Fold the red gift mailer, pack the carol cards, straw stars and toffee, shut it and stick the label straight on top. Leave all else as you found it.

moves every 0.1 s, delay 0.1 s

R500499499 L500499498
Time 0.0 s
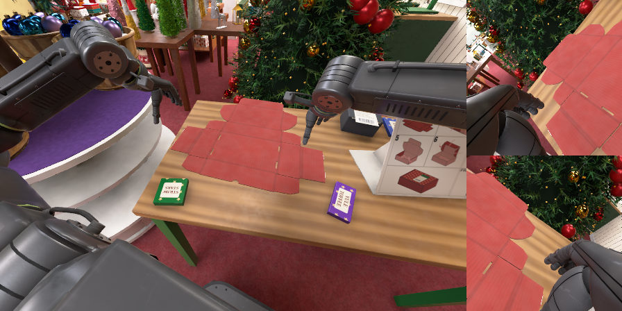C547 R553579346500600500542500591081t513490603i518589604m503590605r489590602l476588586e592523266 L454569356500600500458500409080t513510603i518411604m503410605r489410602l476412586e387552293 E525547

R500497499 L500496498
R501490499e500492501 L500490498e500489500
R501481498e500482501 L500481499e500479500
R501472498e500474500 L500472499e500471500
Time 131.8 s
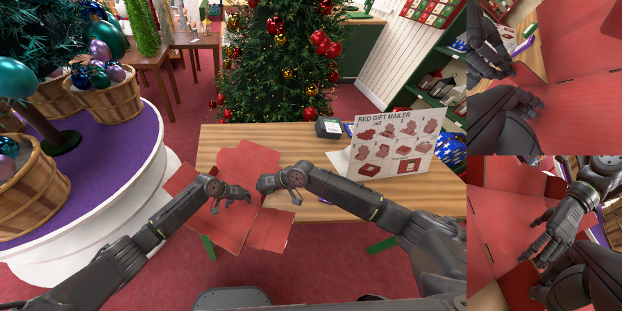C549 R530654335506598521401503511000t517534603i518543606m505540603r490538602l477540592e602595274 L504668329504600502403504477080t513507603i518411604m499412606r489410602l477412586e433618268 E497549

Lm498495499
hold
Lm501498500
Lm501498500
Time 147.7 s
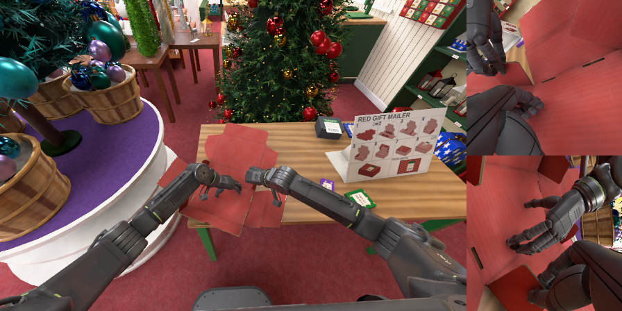C549 R521651348515583554403503522000t516530605i518542605m504541604r490538602l477540592e593604273 L494668341503600501402503480080t513508602i518411604m503410605r489410602l477412586e432613275 E497549

hold
Lt499498501
hold
Rt502514495m500496498 Lm499499501
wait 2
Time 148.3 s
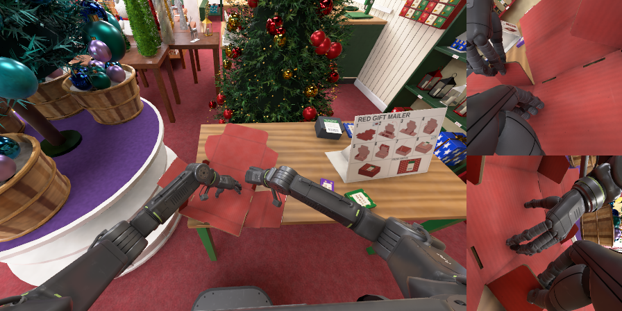C549 R521651348515583554403503522000t517530605i519542605m504541604r490538602l477540592e593604273 L494668340503600501402503480080t513509603i518411604m503410605r489410602l477412586e432613275 E497549

hold
hold
Lm499499500
hold
hold
hold
Lm499499500
hold
hold
hold
hold
Lm499499500
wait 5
Rt501515494m500497498
hold
Lm499500500
hold
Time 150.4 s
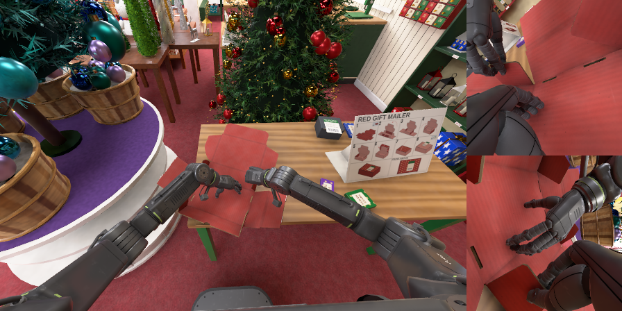C549 R521651348515583554403503522000t517530605i519542606m504541604r490538602l477540592e593604273 L494668341503600501402503480080t513509603i518411604m503410605r489410602l477412586e432613275 E497549

hold
hold
hold
hold
hold
Lm499501501
Lt498497500
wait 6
Rt501512496i499496499 Lm500502500
Rt500505499i499498500m500499500
Rt500499500i500501500m500501500
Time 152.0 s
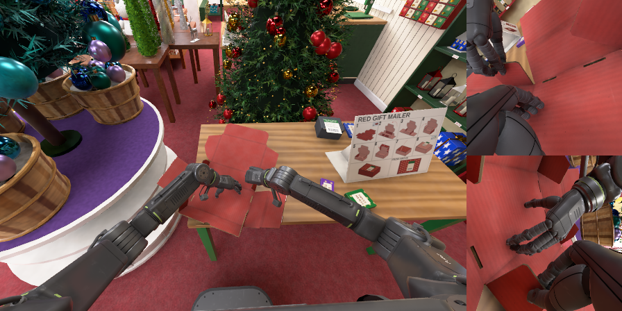C549 R521651348515583554403503522000t517530605i518542606m504541604r490538602l477540592e593604273 L494668340503600501402503480080t513509603i518411604m504410605r489410602l477412586e432613275 E497549

Rt500499500m500501500r500502500l500502500 Lm499502501
Rt500499500i500502501m500502500r500503500l500503500 Lt497497500
Rt500498500i500502501m500503500r500503500l500503500 Lt496497500
Rt500496499i500505500m500506500r500506500l500506500 Lm500501500
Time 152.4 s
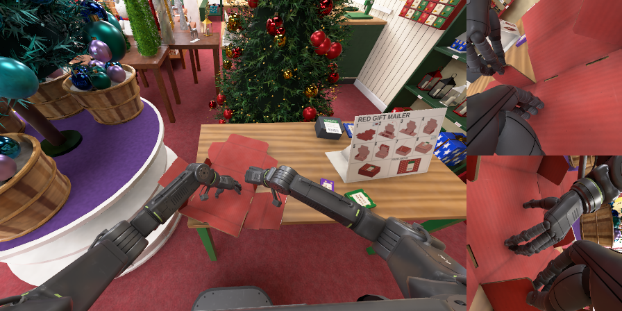C549 R521651348515583554403503522003t517528605i518545606m504543604r490540602l477542592e593604274 L494668341503600501402503480080t514508603i518411604m503410605r489410602l477412586e432613275 E497549

Rt498491499i500514500m500511500r500517501l499515500
R500500500t497492500i500512499m500512501r500515501l500515500
Rt497496500r500510500l500509500
Rt498500500m500504501r500504499l501505499
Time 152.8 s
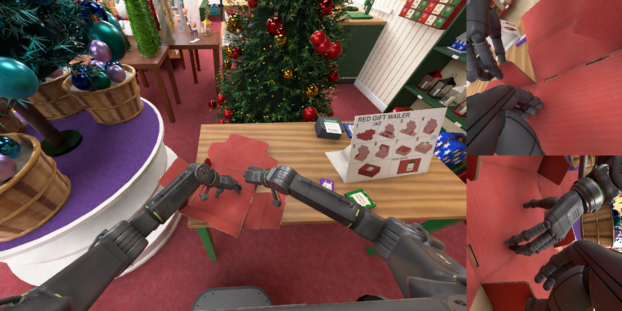C549 R521651348515583554403503522024t514520605i518557606m504556605r490556603l477558592e593604274 L494668341503600501402503479080t514508602i518411604m503410605r489410602l477412586e432613275 E497549

Ri499501500
Rr500501500
hold
R500500500499500501500
R501500501493501503500
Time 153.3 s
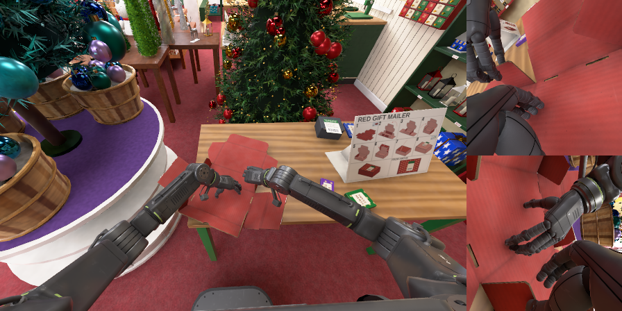C549 R521651348515583554403503522024t513521605i517558606m504557605r490558602l477560591e593604274 L494668341503600501402503479080t514508602i518411604m503410605r489410602l477412586e432613275 E497549

R502500504485502505500 Lt496497501
R503500505479503506500
R504501506477503506500 Lt495497501m500500501
R504501506476504506500
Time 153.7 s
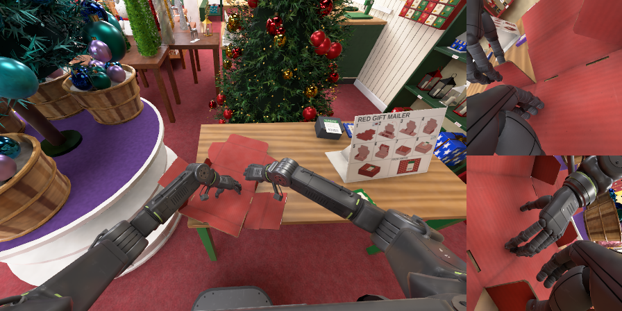C549 R521652349511593535403502525024t513521605i517558606m504557605r490558602l477560591e592601279 L494668341503600501402503479080t513509603i518411604m503411605r489410602l477412586e432613275 E497549

R504501506476504507500
R503501506477504507500
R504501507477504507500 Lt497498500
R504502507477503507500
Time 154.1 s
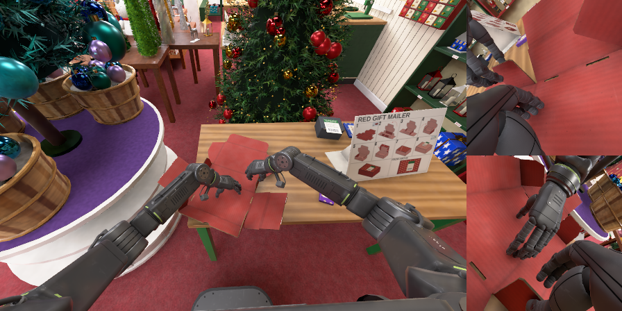C549 R523653351504600507404502529024t513521605i517558606m504557605r490558602l477560591e588598285 L494668341503600501402503479080t512508603i518411604m503411606r489410602l477412586e432613275 E497549

R504502506476503507500 Lt498497500
R504502506477504507500 Lm500499499
R504502506477504507500
R504503506477504507500
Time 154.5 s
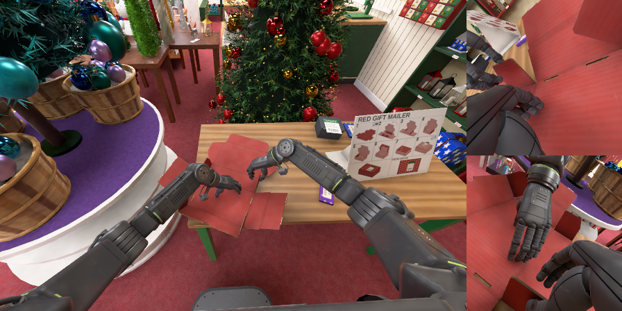C549 R524654352495598479405502532024t513521605i517558606m504557605r490558602l477560591e581597290 L494668341503600501402503479080t512508603i518411604m503410605r489410602l477412586e432613275 E497549

R504503506478504507500 Lt499497500
R502502503484502504500
R501500501491501502500 Lt499497501
hold
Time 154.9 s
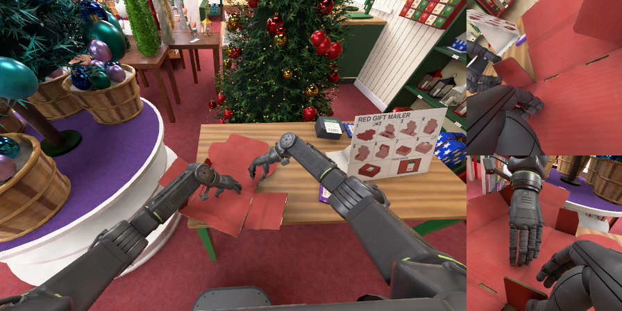C549 R525655353488591460406502534024t513521605i517558606m504557605r490558602l477560591e572595295 L494668340502600501402502480080t512508603i518411604m503410605r489410602l477412586e432613275 E497549

R500500499
hold
hold
hold
R501501499501501500500t500505500i500494500m500496500r500496500l500495500
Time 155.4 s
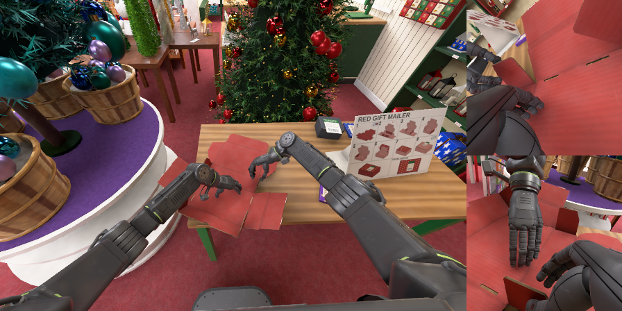C549 R525655353488590459406503534024t513521605i517558606m504557605r490558602l477560591e571595296 L494668341502600501402502480080t512508603i518411604m503410605r489410602l477412586e432613275 E497549

R503503500i500493500m500495500r500495500 Lt500497500
R504504500500502500500t500505500i500493499m500495500r500495500l500495500
R504505500500502500500t499505500i500493499m500495500r500495500l500496500
R503503500t499504500i500494500m500495500r500495500l500496500
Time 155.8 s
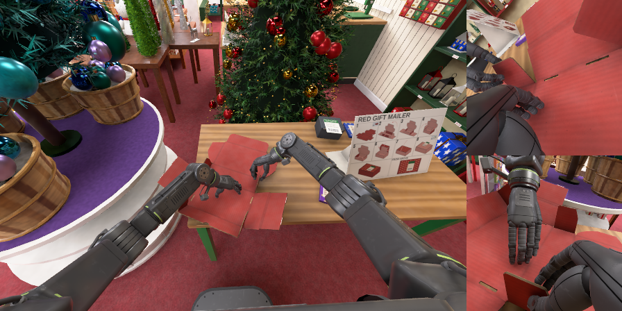C549 R526656353487590459407503536011t513527605i517549605m504551605r490552602l477554591e571595296 L494668341502600501402502480080t512508603i518411604m503410605r489410602l477412586e432613275 E497549

Rt500505500m500495500r500495500l500496500
Rt500505500i500495500m500495500r500495500l500496500 Lt500498501
Rt500505500i500495500m500495500r500495500l500496500
Rt500504500m500495500r500495500l500496500
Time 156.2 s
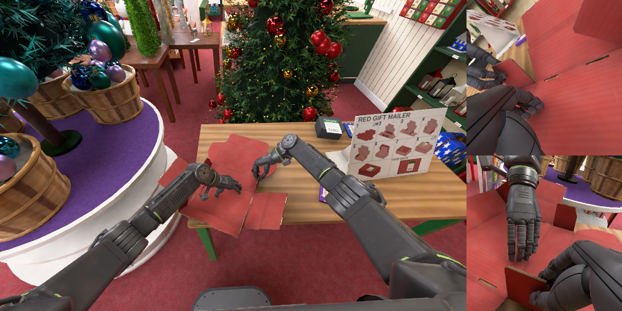C549 R527657353487590459407503537002t513531605i517545606m504546605r490546602l477549591e571595296 L494668341502600501402503480080t512508603i518411604m503410605r489410602l477412586e432613275 E497549

Rt502517493i499490496m500497498r500494500l500492500
Rt505533481i499484491m500494495
Rt507542469i498478486m501491493r501493497
Rt507540471r502491495
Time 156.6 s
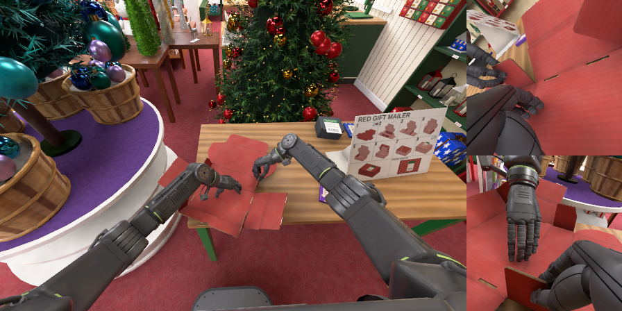C549 R527657353487590460407503537000t513534604i517544606m504544604r489544604l477541592e571595296 L494668341502600501402502480080t513508603i518411604m503410605r489410602l477412586e432613275 E497549

R500499498501500499500t507539472i498474485m500488494r502490495l500498500 Lt501497500
R499496496505500497500l500499500
R498494492511501495500r501491495e528503486
R496492489515501494500e535504481
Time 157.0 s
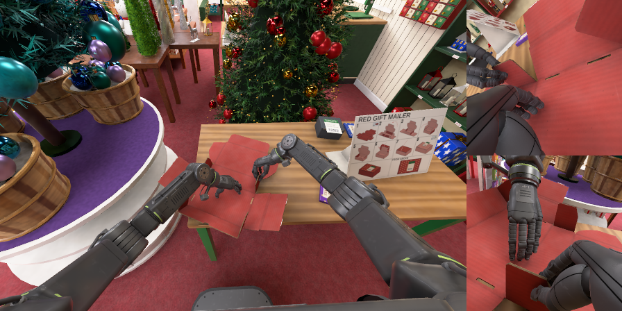C549 R527657353489592462407503536000t514534604i518543606m507544605r489542603l477540592e572596295 L494668340502600501402502480080t514507603i518411604m503410605r489410602l477412586e432613275 E497549

R496492487517500494500
R495492487517500494500 Lt499498501
R494493487517500494500t505539472m497488492r502495498
R494493487517500494500 Lm500501501
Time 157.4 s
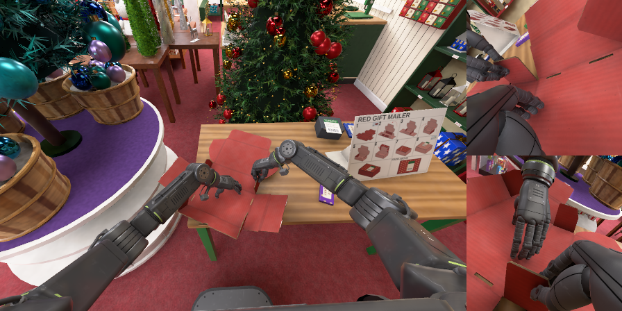C549 R525655349497599484407503538000t515535604i518544606m507544605r489540601l477540591e586597287 L494668340503600501402503480080t514508603i518411604m504410605r489410602l477412586e432613275 E497549

R494494486517500493500 Lt498497501
R494494486517500493500
R493494486517500493500 L499500498t497497500
R493496486517500494500 L497486496500500498500m498501500
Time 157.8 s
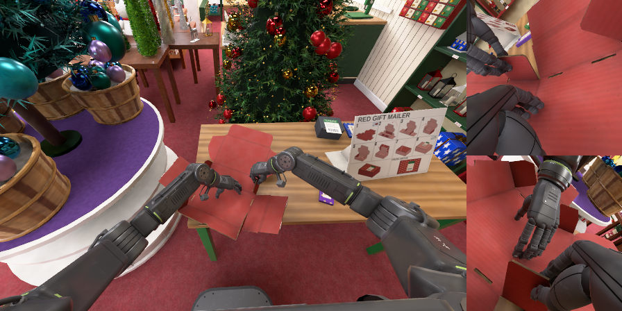C549 R524653346505600505408503539000t515535604i518544606m506544605r490540602l477540591e592598282 L494668340503600501402503480080t514508603i518411604m505410605r489410602l477412586e432613275 E497549

R493497486517500494500 L492469495499499497500t497497500
R494499485518500493500t504538473i497472484m499488493 L480457496498498496500t499501500
R494500485518500493500 L469454499498496496500t500504500
R494502485518500493500 L461455500498495497500t501504500m501499500
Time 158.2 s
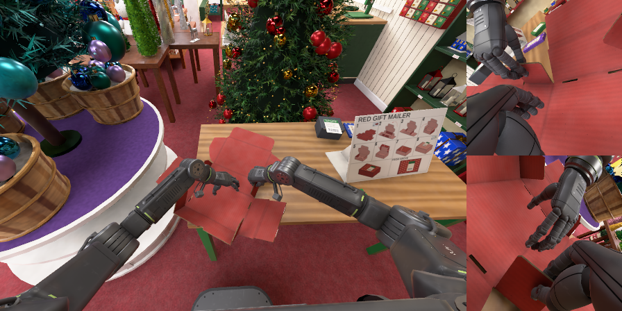C549 R522653342512597522408502539000t514535604i518544606m503544605r490538601l477540591e595599278 L490658339506600500403506478080t512506603i518411604m503411605r490410602l477412586e427613273 E497549

R494502486518500493500i497472483m502489494r500499500 L458455501498494497500e462484497
R495503487518500493500 L457455499498494498500t501502500e459479498
R495504487518500493500t504537474m501488493r500499499 L458454497498495498500e456474498
R495505487518500492500i497473484m497487492r500498499 L459454495498495498500e457472497
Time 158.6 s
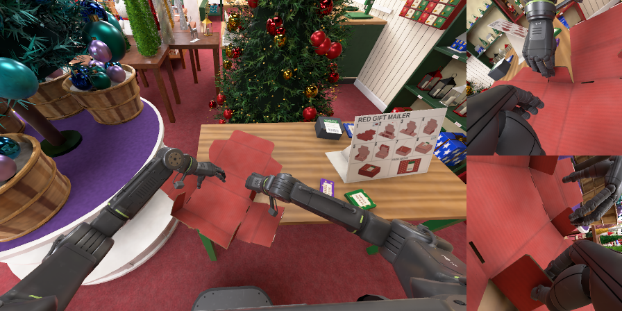C549 R521653339519589542408501540000t515535604i518544606m508544605r490536600l477540591e596603272 L476643340509600499405508471080t513511603i518411604m503410605r490410602l477412586e414608272 E497549

R495505487518500492500 L462456494499495498500e462474495
R495505488518500492500 L473469495e476483495
R496506488518500493500 L486483497499498499500
R496508488518500493500i497472484m501488492r501499500
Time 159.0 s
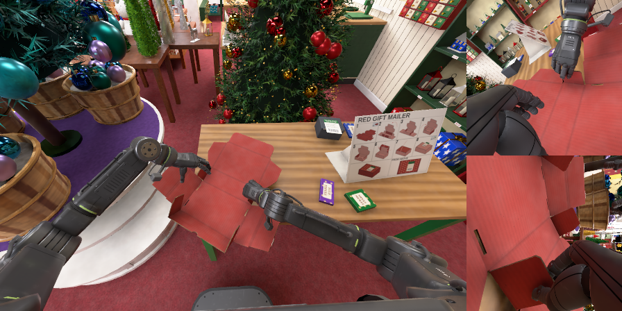C549 R520655335527576559408501540000t513535603i518544606m503544606r490534599l477540591e594609265 L465630338511599499406510466080t513511603i518411604m504410605r490410602l477412586e401600270 E497549

R497508489517500493500
R497507492512499495500
R499505495m498485490
hold
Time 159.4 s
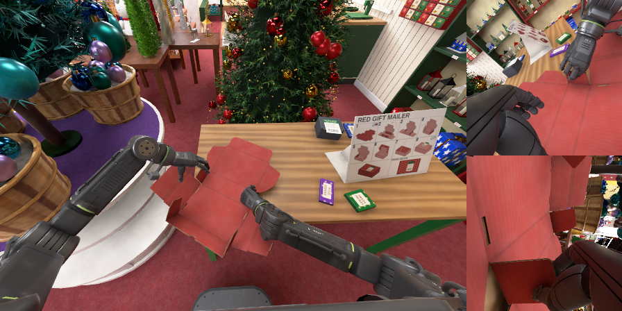C549 R518656333531563571408500540000t513535603i518544606m506545606r491535600l477540591e591615257 L465630338512599498407510466080t513511603i518411604m504410605r490410602l477412586e401600270 E497549

hold
R501504498500500499500t506537475m500486492r500497498
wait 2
Rm501486491r501496498
Lt500502499i500496499m500499499
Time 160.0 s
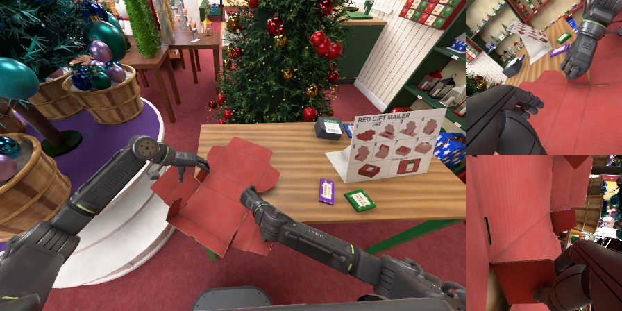C549 R519656333531562572408500540000t512535603i518544606m503545606r490534600l477540591e590615257 L465630338512599498407510466080t513511603i518411604m504410605r490410602l477412586e401600270 E497549

Lt500509496i500489495m500493497r500496498l499498499
Lt498514491i500484490m500486491r500490494l499494496
Lt499516488i499486489m500484489r500483489l498488490
Lt499512490i500489491m500490492l499487488
Lt501507494i500493493m500492494
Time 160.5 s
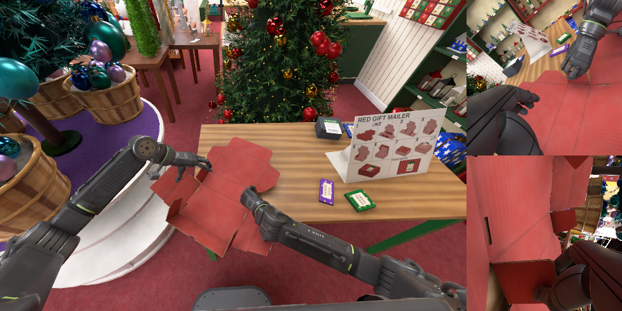C549 R519656333531562572408500540000t512535603i518544606m503545606r490533599l477540591e590615257 L465630338512599498407510466080t512527593i518395595m503395596r489397594l475404580e401600270 E497549

Lt501503497i500497496r500494495
Lr500496496l499497496
R501503500 Lm500499499l499497496
R503503504500498499500t508536475i497472483r501498499
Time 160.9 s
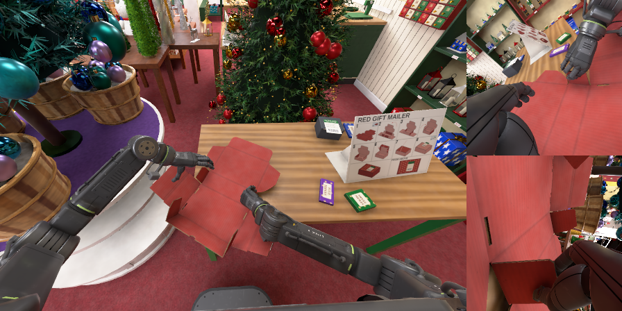C549 R519656333531562572408500540000t512535603i518544606m503545606r490533599l477540591e590615257 L465630338512599498407510466080t513531589i518391590m503390591r489389588l475398573e401600270 E497549

R506503510500496499500
R510503518500494499500
R513502525501492500500 L503501499500499500500l499498497
R515501530501491500500 L519510499499494501500
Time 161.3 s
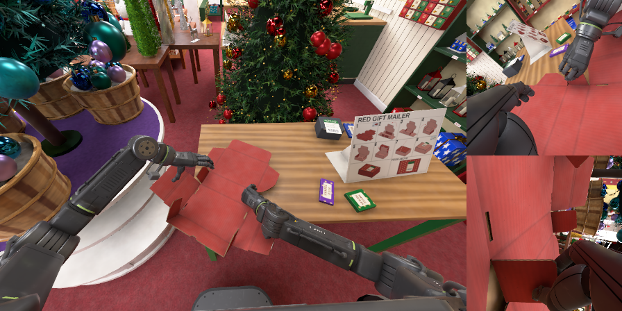C549 R520657336529563572407501537000t513535603i518544606m503545606r490534600l477540591e592613259 L465630338512599498407510466080t513531589i518390590m503389591r489389587l475397572e401600270 E497549

R516501532501490500500 L537521499498487502500
R517501533500490500500t506536476r502496498 L552528498497482502500
R517501532500490500500 L557531496498480502500
R516501530501492500500 L558531493499480501500
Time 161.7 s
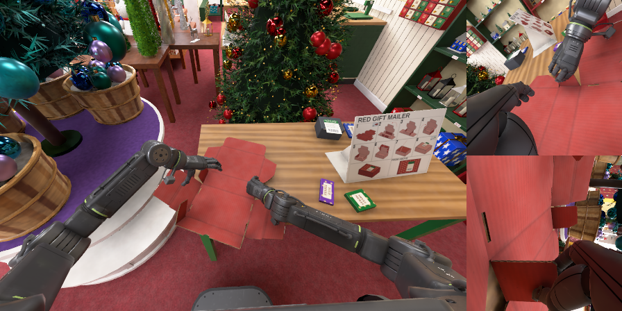C549 R524657347519563575403500525000t513535604i518543606m503545606r491536601l477540591e597606268 L477637338510599496412507452080t513531589i518390590m503389591r489389587l475397572e409606271 E497549

R514501526501493499500i497473484r500495496 L554529492499481501500
R511501520501495499500 L538519493500486500500
R508501514501496500500 L520510496
R505501508t503536476i497472483r499500498
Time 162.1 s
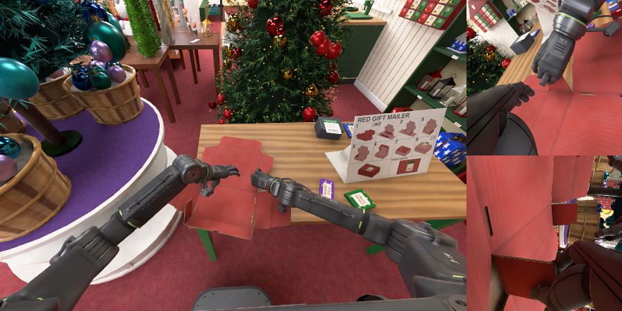C549 R528657355513563576401500517000t515535604i518544606m504544605r492534599l477540591e597600274 L493646336509600497424505436080t513531589i518390590m503389591r489389587l474396572e419612270 E497549

hold
hold
L500499499
R501501501
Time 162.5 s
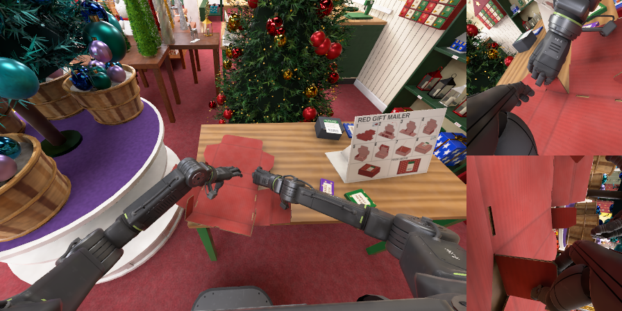C549 R529657356512563577401500515000t515535604i518544606m503544605r491534598l477540591e598600274 L494646336510600497424506435080t513531589i518390590m503389591r489389587l474396572e419612270 E497549

R501502501t502528484i498478488m501490494 L501502499500499500500
Rt500510496i499492497m500496498 L505514496501495502500
Rt500499500i500501500m499500500r500501500 L509529493501491504500
Rt500498500m499501500r500501500l500502500 L512539491502488505500
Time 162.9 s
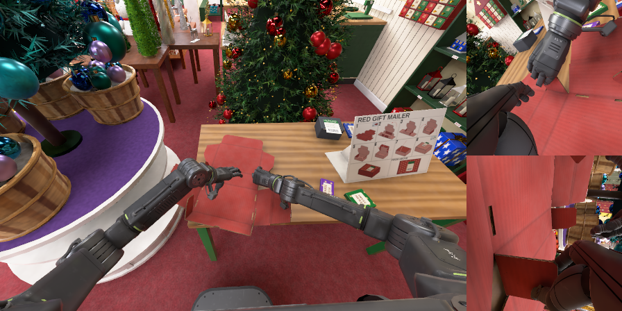C549 R529657357512563577401500515000t515535604i518545606m504546606r491535598l477540591e598600274 L495649335509600498426505432080t513531589i518390590m503389591r489389587l474396571e421614268 E497549

R501501500499500500500t500498500i500501500r500502500l500503500 L513541491502487506500
R500499498493501501500t500498500i500501499m500502499r500503500l500503500 L511537492502490505500
R499497498486501502500t500494500i500506499m500505499r499510502l499506500 L508531493502493503500
R499496498480501503500t499489500i500515499m500511499r499521503l499514500 L504525496501496501500
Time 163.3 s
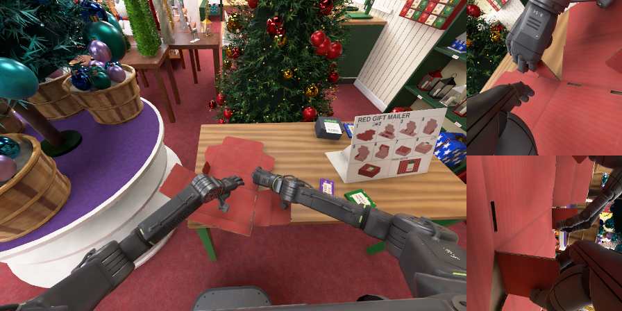C549 R529657356511564576401500515002t515532604i518547606m504547605r491537598l477542591e598599275 L498661333503600500435502424080t513531589i518390590m503389591r489389587l474396571e427618264 E497549

R499496498478501503500i500511499m500509500r499516503 L501521498
R499496498477501503500t498494501i500505500r500511502l500509500 L500518499
R499496497476501504500r500504501l501506500 L500517499
R499496497476502504500i500499500 L499512499
